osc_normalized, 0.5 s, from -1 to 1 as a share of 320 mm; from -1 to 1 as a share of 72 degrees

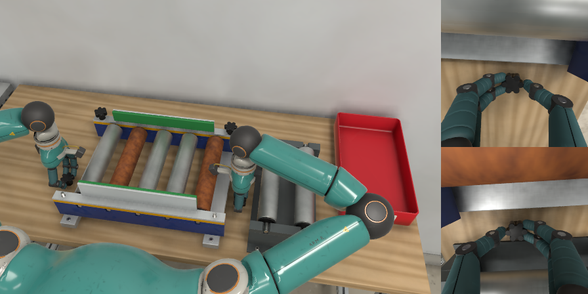R 400 -225 28, 1 1 -100, 100 0 1, 26, tips 0 -22 145, 12 21 146, -12 21 146. L 398 258 29, 0 0 -100, -100 -1 0, 26, tips 0 22 146, 12 -21 146, -12 -21 146. Base. Camera -211 -262 920, 66 10 -74, 15 -99 1

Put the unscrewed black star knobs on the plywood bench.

[0.000, 0.000, 0.000, 0.000, 0.000, 0.000, 0.39, 0.000, -0.032, 0.005, 0.000, 0.029, 0.002, 0.000, 0.029, 0.002, 0.000, 0.000, 0.000, 0.000, 0.000, 0.000, 0.39, 0.000, 0.031, 0.003, 0.000, -0.031, 0.003, 0.000, -0.029, 0.002, 0.000, 0.000, 0.000]
